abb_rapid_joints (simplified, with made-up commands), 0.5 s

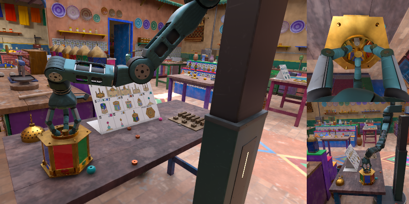R joints -65 33 64 -35 -94 -95, 331 415 146, -7 4 -100, -91 40 8, 34, tips 0 -25 152, 23 13 152, -22 12 152. Torso joints 799. Base. Camera -350 598 466, 70 -65 -29, -66 -75 6
MoveAbsJ [-64.9,32.9,64.0,-35.5,-94.4,-94.6], v10, fine, tool0;
g_MoveTo 34.2;
Set_thumb [0.0,-25.2,152.1];
Set_index [22.7,13.1,152.2];
Set_middle [-21.6,12.5,152.1];
Set_torso [798.5];
Set_base [0.0,0.0,0.0];

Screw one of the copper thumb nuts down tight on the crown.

MoveAbsJ [-65.0,33.0,67.9,-35.7,-97.6,-97.0], v40, fine, tool0;
g_MoveTo 41.1;
Set_thumb [0.0,-28.4,152.4];
Set_index [24.8,14.0,152.0];
Set_middle [-25.5,14.3,152.3];
